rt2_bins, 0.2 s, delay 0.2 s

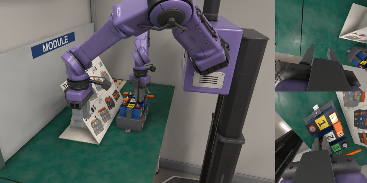R 316 -4 935, 0 0 -100, 91 -42 0, 13. L 467 337 1013, 0 0 -100, -3 -100 0, 46. Base. Camera 195 943 1435, 12 -89 -44, -99 -15 3

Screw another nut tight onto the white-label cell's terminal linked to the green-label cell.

0 125 127 128 127 127 214 219 128 128 128 128 128 128 131 128 128 128
